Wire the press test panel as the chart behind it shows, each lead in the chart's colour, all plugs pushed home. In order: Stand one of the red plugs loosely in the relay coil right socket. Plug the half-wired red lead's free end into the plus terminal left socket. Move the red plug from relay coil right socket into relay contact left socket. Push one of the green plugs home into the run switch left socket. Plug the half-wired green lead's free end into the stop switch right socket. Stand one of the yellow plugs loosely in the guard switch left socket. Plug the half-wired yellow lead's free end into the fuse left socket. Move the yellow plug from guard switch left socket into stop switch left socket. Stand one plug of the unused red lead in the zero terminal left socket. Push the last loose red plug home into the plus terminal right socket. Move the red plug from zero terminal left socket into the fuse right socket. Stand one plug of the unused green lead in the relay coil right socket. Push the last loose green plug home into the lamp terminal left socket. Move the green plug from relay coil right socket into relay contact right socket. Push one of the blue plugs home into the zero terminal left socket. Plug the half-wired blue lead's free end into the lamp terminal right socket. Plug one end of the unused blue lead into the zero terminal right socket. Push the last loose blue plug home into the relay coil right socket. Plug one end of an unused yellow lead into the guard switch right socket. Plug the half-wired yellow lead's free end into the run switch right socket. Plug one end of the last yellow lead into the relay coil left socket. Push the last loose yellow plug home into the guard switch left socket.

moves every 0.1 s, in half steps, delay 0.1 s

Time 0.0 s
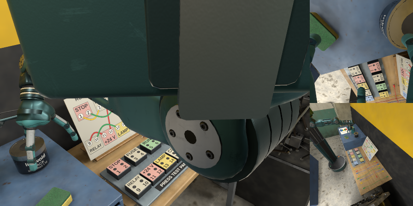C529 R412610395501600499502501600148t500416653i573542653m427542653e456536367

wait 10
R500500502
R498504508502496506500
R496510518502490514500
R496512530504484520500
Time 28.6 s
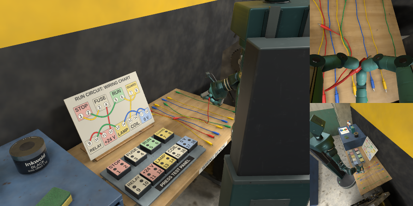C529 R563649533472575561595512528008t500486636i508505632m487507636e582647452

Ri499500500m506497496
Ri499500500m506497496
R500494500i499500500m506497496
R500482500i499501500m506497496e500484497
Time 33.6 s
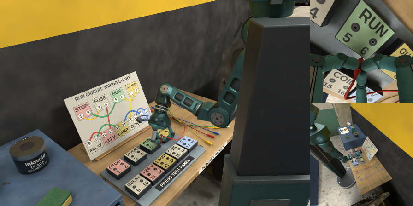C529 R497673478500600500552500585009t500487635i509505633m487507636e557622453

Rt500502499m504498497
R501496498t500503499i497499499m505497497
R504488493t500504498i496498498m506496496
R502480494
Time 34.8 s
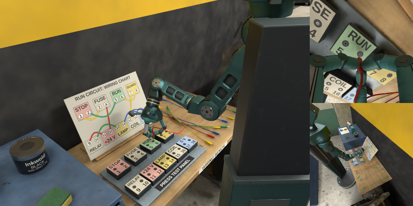C529 R488669484500600500552500585008t500488636i509505634m488507636e550618459

hold
R500504497515500507500t500508495i491495495m512493492
R499508494525500513500t500512491i486492490m517490486
R505508494518500510500t500513491
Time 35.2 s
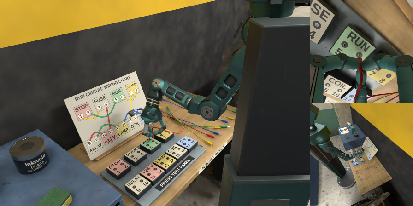C529 R488669484497600504552498585007t500488636i509505634m488507636e551619457

R505506497i486492489
R503508500t500513490
R502508501m518490485
R500508503
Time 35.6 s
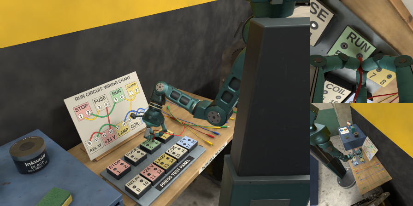C529 R489671483493599512553493585007t500488636i508505634m488507637e555621453

R500508500
R500508500t500515488i484491486m520489482
R500510500t500517487i482490484m521488480
Rt500518485i480489481m523487477
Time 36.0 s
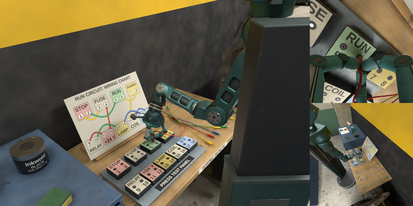C529 R489672483493599512553493585007t500488636i508505634m488507636e555621453

hold
hold
hold
hold
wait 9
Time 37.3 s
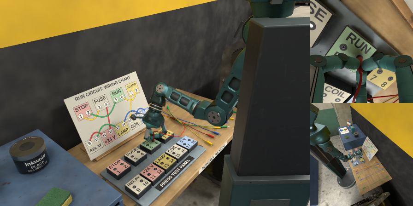C529 R489672483493599512553493585007t500488636i508505634m488507636e555621453

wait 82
Ri480489480m523487478
hold
hold
R500500500t500512491i486492488m516491487
R500496500502500501500t500503498i496498497m504497497
R500492500t500499500i501500500m499500500
R501486498t500498500m499501500
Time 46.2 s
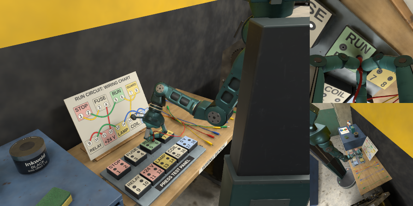C529 R489672483493599513553493585008t500487637i509505634m488507637e556621453

R501468498502500501500t500498500i502501500m498501500
R503448500503502503500t500500499i501500500m500500499
R505422504508502506500t500496500i504503501m497502500
R511410515511502509500t500494500i507504502m496503500
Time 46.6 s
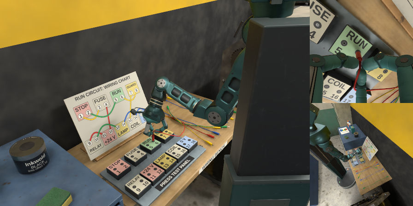C529 R489660483490598516554492584012t500485636i510506634m486508636e556622452

R533426545515502510500
R551454576517500511500
R563482591517498511500i502501501
R565504597518498510500
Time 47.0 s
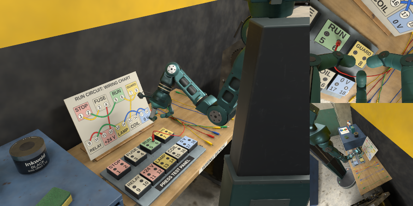C529 R498649498481594527554487583023t500480636i517510636m483510637e560622455

R565520597518496507500
R563530593515494504500
R561542589513492503500
R558552587512490502500
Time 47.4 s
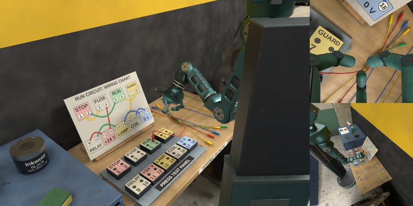C529 R512655519475590536552481584023t500480636i517510637m483510637e566622459

R555560581510490500500
R548564573509490502500
R540558559509490502500
R530542545507492501500
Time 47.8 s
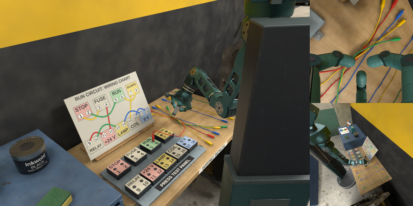C529 R522667534471587539546477586023t500480636i517510637m483510637e568621464

R517522524
hold
hold
hold
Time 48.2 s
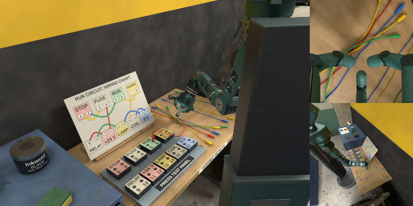C529 R525671539470586540544475586023t500480636i517510637m483510637e569620467

hold
hold
R487492481498506499500t500495500i505503500m496503500
R470482457494512498500
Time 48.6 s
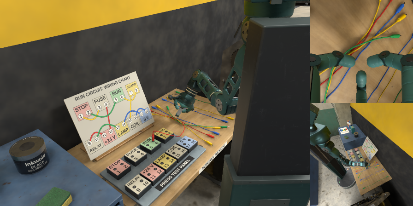C529 R524671537471587540545475586026t500479636i518510637m482511637e569620466

R455470435487520497500
R447462420480530496500
R439458411475536495500
R435458405473540496500
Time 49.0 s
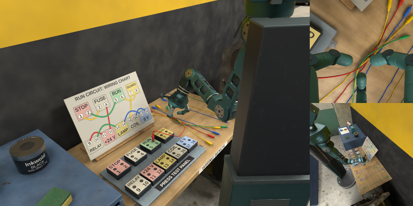C529 R513663520482592533562484577034t500475636i522513637m478512637e566622459

R435458403473540496500
R436456401473540496500
R435456403473540496500
R437460407475540495500
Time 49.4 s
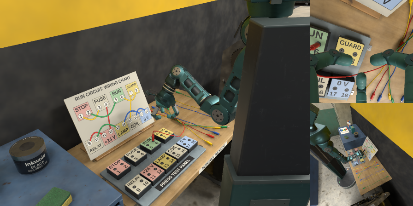C529 R499653498494598518582495557034t500475636i522513637m478513637e560622455

R442478413475538495500
R452500427477534497500
R473526457481526498500
R492538488487518500500
